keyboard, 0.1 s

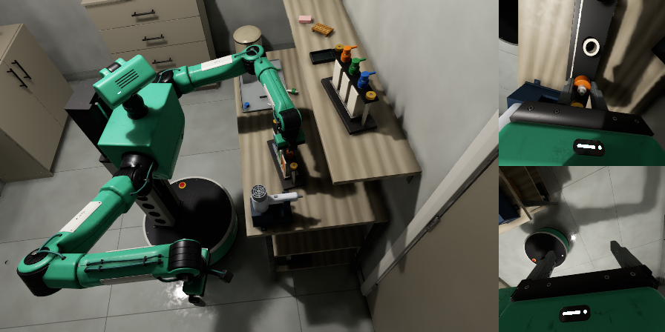R -221 919 234, 0 100 0, -11 0 -99, 110. L 59 1079 785, 0 100 1, 97 0 25, 32. Base. Camera 1250, -8 82 56, 99 10 0

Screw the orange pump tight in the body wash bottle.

L> e12 x3
